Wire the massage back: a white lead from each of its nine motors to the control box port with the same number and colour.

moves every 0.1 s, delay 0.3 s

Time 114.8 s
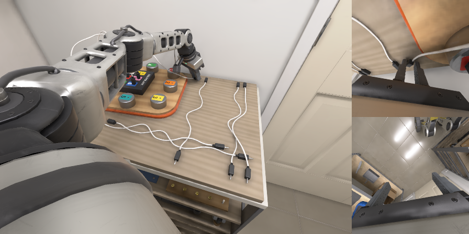C543 R619535206500600500435500576110e587497144 L527598422535590525442500581012e470537347 E549544

L499485500499498499500e496488501
L496471500498493498500e490481502
L489462502495482494500
L484460503492471490500
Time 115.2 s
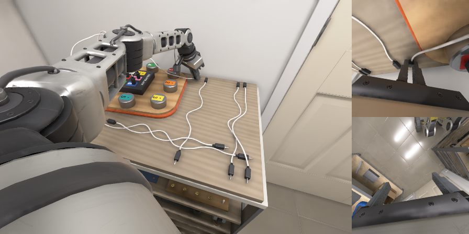C543 R619535206500600500435500576110e587497144 L527596422536590525441501581012e470535347 E549544

L481460504491465488500
L480461504490464487500
L480461504490464485500
L480461504490464484500
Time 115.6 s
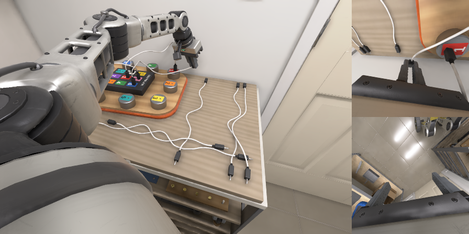C543 R619536206500600500435500576110e587497144 L521579423536588530416517552012e460528348 E549544

L480461504489465484500
L479462504489465484500e485488495
L476465505489465483500e484488494
L474467505489466482500
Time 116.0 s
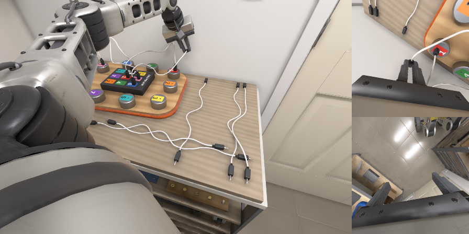C543 R619536206500600500435500576110e587497144 L512562425538585536409542499012e450523346 E549544

L470471506489466482500
L466475507489466481500
L464479508489467480500
L462484508489468480500
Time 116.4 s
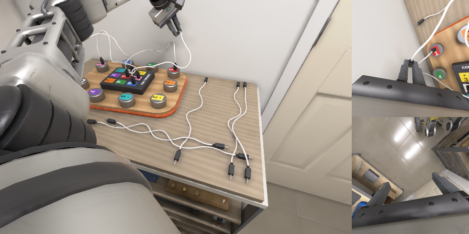C543 R619535206500600500435500576110e587497144 L501547427539581543436558449012e443519344 E549544

L461491508489468480500
L460496509489468479500
L459502509488469478500
L458509509488469477500
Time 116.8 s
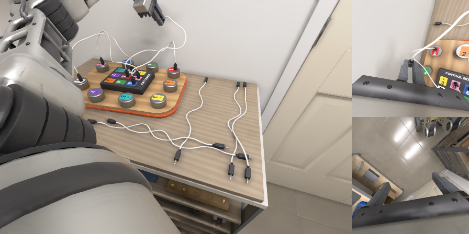C543 R619535206500600500435500576110e587497144 L484540431541577549488558419012e435520341 E549544

L460518508489470477500
L462527508490471477500
L468538506492474478500
L475547505494478480500
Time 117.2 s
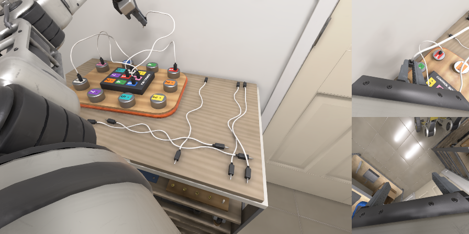C543 R619535206500600500435500576110e587497144 L466543435542572555543537418012e428524338 E549544

L482547504495483483500
L487542502496486486500
L491531501497490490500
L493521501498494494500
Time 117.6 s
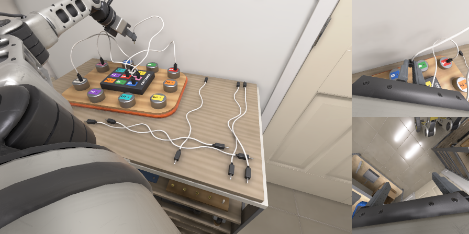C543 R619535206500600500435500576110e587497144 L455562438543566562576510436012e420530332 E549544

L496510501499497497500
L500503500500499499500
hold
hold
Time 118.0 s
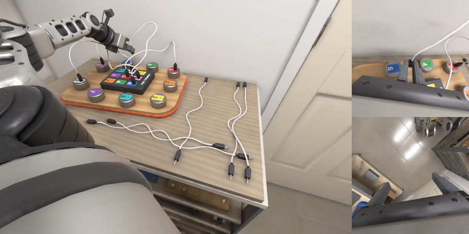C543 R619535206500600500435500576110e587497144 L452572438544563564583500444012e419531331 E549544

hold
hold
hold
L501500500
hold
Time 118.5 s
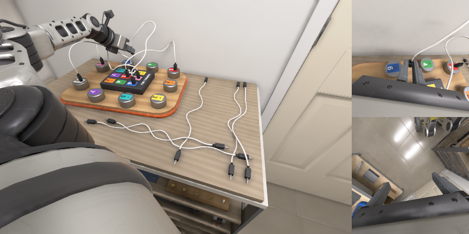C543 R619535206500600500435500576110e587497144 L452572438543563565583500444012e418531331 E549544

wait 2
L488504508499500501500
L478508515
L480511514499500501500
L486513509
L493512504
